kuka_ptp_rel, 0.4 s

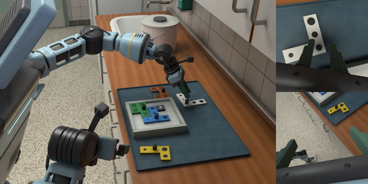R joints 83 36 -25 124 -83 89 -1, 416 -100 257, 13 77 -63, 98 -20 -4, 110. L joints 123 55 -110 68 -82 49 4, 680 461 72, 52 -8 -85, -14 -99 1, 31. Torso joints 435. Base. Camera 548 -697 785, -6 85 -52, 100 7 -1

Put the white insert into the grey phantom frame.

L: PTP_REL {A1 -1.31, A2 -0.25, A3 0.11, A4 -0.70, A5 0.11, A6 -1.08, A7 -0.47}
